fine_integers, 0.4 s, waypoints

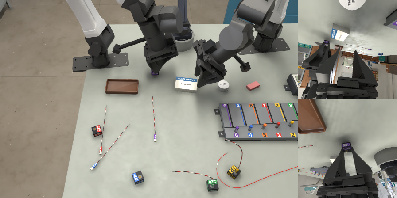R 147 -117 30, 3 34 -94, -100 5 -1, 24. L 252 5 71, -4 -69 -72, 100 -6 0, 42. Camera 786 -217 692, -61 8 -79, 13 99 -1
14725,-11711,2977,-19750,20655,3365,2376,25174,469,7069,18310,17274,-7434,4176

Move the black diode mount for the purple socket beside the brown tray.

14762,-11531,2504,-19784,20568,3473,1376,25174,469,7069,18310,17274,-7434,4175
